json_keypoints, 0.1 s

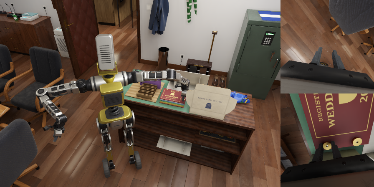R 24 -691 877, 0 0 -100, 86 -51 0, 26. L -210 485 971, 5 46 -89, 99 8 9, 33. Base. Camera -1320 79 2170, 75 -19 -63, -26 -97 -2
{"right": {"points": [24.0, -690.2, 997.1, 4.5, -678.9, 877.0, 44.0, -702.3, 877.1]}, "left": {"points": [-215.3, 429.3, 1076.8, -183.1, 486.9, 973.1, -236.2, 482.7, 968.1]}, "base": [0.0, 0.0, 0.000]}

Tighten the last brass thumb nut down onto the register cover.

{"right": {"points": [23.9, -690.2, 997.1, 16.6, -683.6, 877.0, 31.5, -697.6, 877.1]}, "base": [-0.1, 0.0, 0.000]}
